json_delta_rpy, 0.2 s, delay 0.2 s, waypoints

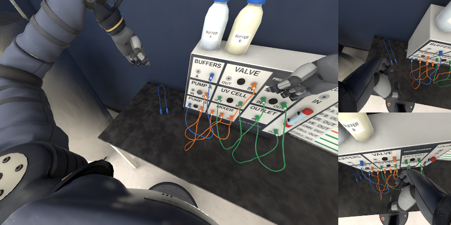R 459 -148 397, -19 64 -74, 77 -38 -52, 21, tips 17 22 106, 17 72 108, 6 44 74, -10 40 66, -21 39 60. L 460 234 399, -19 -64 -74, -77 -38 52, 21, tips 17 -22 106, 17 -73 108, 6 -44 74, -10 -40 66, -21 -39 60. Base. Head 21 52. Camera 122 26 618, 58 22 -78, 36 -93 0

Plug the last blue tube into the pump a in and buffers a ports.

{"right": {"position": {"x": -0.7, "y": 1.2, "z": 0.4}, "rotation": {"roll": 0.0, "pitch": 0.2, "yaw": 0.0}, "grip": 0.23, "thumb": {"thumb_x": -0.3, "thumb_y": 0.0, "thumb_z": 0.3}, "index": {"index_x": -0.3, "index_y": 0.7, "index_z": -0.3}, "middle": {"middle_x": 0.0, "middle_y": -0.2, "middle_z": -0.4}, "ring": {"ring_x": 0.0, "ring_y": 0.0, "ring_z": -0.1}, "little": {"little_x": 0.3, "little_y": -0.1, "little_z": 0.1}}, "left": {"position": {"x": -1.1, "y": 2.8, "z": 0.0}, "rotation": {"roll": -0.2, "pitch": 0.1, "yaw": 0.5}, "grip": 0.23, "thumb": {"thumb_x": 0.0, "thumb_y": 0.7, "thumb_z": 0.2}, "index": {"index_x": 0.4, "index_y": -0.3, "index_z": -0.4}, "middle": {"middle_x": 0.0, "middle_y": -0.1, "middle_z": -1.6}, "ring": {"ring_x": 0.0, "ring_y": -0.1, "ring_z": -0.3}, "little": {"little_x": 0.2, "little_y": 0.0, "little_z": 0.1}}, "base": {"forward": -0.1, "left": 0.0, "turn_left": -1.9}}
